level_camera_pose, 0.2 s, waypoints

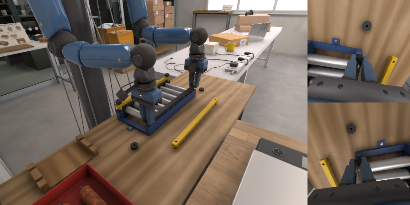R -35 364 486, 0 100 0, -78 0 63, 17. L 184 364 759, 0 100 0, 78 0 -63, 17. Base. Camera 435, -2 52 85, 100 4 0
R491591372500600500422500563017 L546591440500600500578500437017 B500500500

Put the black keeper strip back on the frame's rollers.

R491592372500600500422500563010 L546592440500600500578500438009
